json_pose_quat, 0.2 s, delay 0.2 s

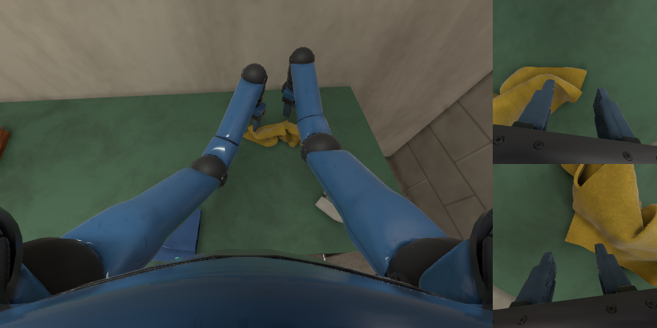R 712 -185 923, 4 -3 -100, -81 59 -5, 52. L 631 -12 923, 5 6 -100, 55 83 7, 52. Base. Head 0 60. Camera 97 0 1535, 50 0 -87, 0 -100 0
{"right": {"position": [0.712, -0.185, 0.923], "rotation": [0.012, -0.455, 0.890, -0.024], "gripper": 0.052}, "left": {"position": [0.631, -0.012, 0.923], "rotation": [0.013, 0.291, 0.956, 0.035], "gripper": 0.052}, "base": [0.000, 0.000, 0.000], "head": [-0.001, 1.051]}

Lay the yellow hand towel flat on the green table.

{"right": {"position": [0.712, -0.179, 0.906], "rotation": [0.005, -0.429, 0.903, -0.014]}, "left": {"position": [0.635, -0.009, 0.906], "rotation": [0.002, 0.296, 0.955, 0.004], "gripper": 0.048}}
